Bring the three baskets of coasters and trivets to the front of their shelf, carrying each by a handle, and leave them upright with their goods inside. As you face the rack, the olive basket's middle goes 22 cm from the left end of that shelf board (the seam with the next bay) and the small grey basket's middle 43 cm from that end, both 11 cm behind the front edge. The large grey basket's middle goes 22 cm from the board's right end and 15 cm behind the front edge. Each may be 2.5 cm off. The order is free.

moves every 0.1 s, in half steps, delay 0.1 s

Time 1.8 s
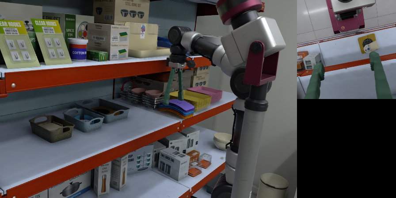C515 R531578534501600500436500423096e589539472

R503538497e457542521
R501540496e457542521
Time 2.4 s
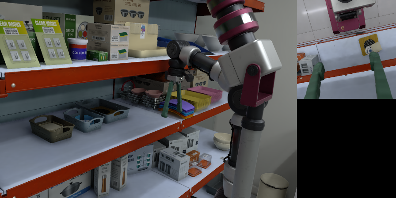C515 R531591534501600500436500423096e589553472

R503514497e456526523
hold
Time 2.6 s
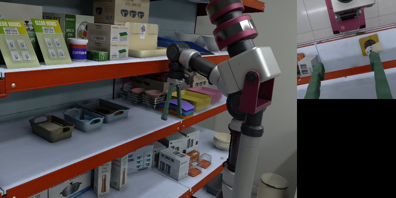C515 R531594534501600500436500423096e589557472

hold
hold
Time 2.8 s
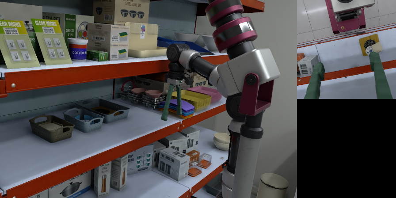C515 R532594534501600500436500423096e589558472

R501502498
hold
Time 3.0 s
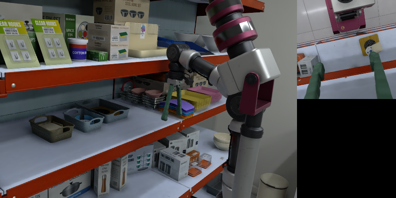C515 R532594534501600500436500423096e589558472

R501500492497502501460
R496500482492506504460
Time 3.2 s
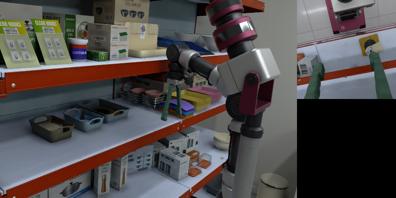C515 R531594534501600499436500423096e588558472

R490502469485510505460
R483504458478516509460
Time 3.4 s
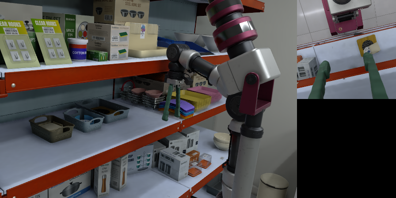C515 R530594531499600496434496425059e588558472

R478504448473520512465
R476502443470522513500
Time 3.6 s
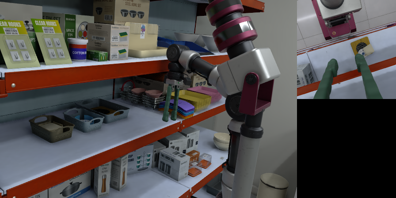C515 R528595527495599487430487430025e588558473

R476500441470522513500
R476500443470522513500
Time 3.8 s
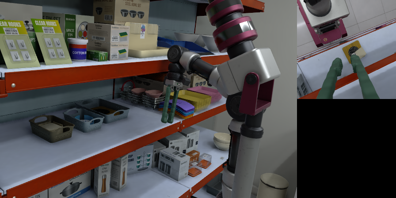C515 R525595521489597477425477438018e589558472

R475502445470522513500
R475502445468522512500
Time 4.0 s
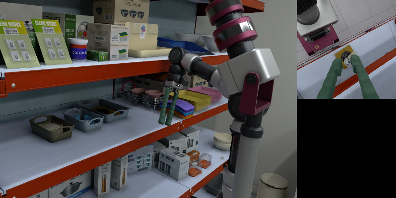C515 R522595515482593468422467447018e590558472

R475500445468522512500
R477498445470522513500
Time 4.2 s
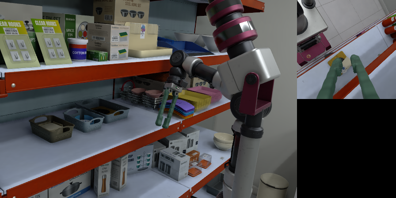C515 R519595509475588459419458459018e592558471

R477498445470520513500
R475500445470522513500
